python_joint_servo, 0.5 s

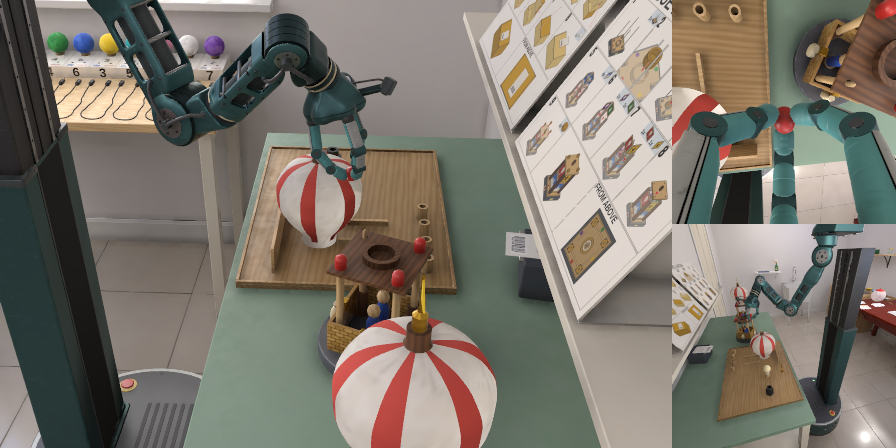R joints 29 23 113 43 -110 109, 503 -155 250, 26 -16 -95, -50 -87 0, 12, tips 0 -14 152, 13 8 151, -12 7 152. Torso joints 835. Base. Camera 504 -1227 838, -2 84 -54, 100 3 1
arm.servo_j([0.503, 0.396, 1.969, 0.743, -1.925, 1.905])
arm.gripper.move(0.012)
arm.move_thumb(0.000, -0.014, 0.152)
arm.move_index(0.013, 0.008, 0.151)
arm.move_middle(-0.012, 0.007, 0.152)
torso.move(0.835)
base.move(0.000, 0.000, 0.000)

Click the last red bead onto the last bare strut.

arm.servo_j([0.616, 0.658, 1.453, 0.687, -1.893, 1.891])
arm.gripper.move(0.000)
arm.move_thumb(0.000, -0.004, 0.147)
arm.move_index(0.001, 0.001, 0.145)
arm.move_middle(0.001, -0.001, 0.144)
